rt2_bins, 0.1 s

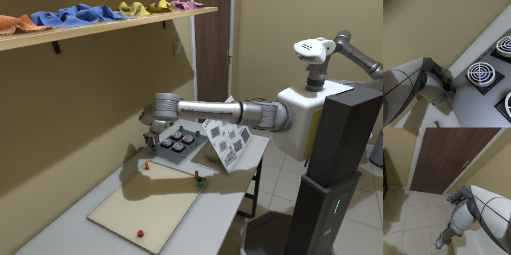R 427 -522 362, 0 0 -100, 100 0 0, 104, tips 9 -10 133, 25 112 135, 7 113 135, -11 113 131. L 613 557 42, -1 0 -100, -95 -32 1, 19, tips 16 -33 134, 26 -69 135, 7 -68 135, -11 -47 60. Base. Camera -539 856 819, 78 -38 -49, -46 -89 -5

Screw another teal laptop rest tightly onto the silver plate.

0 128 128 128 128 128 128 0 128 128 128 128 128 128 128 128 128 128 128 128 128 128 128 129 128 117 244 128 128 128 128 128 128 128 128 128 128 128 128 128 128 128
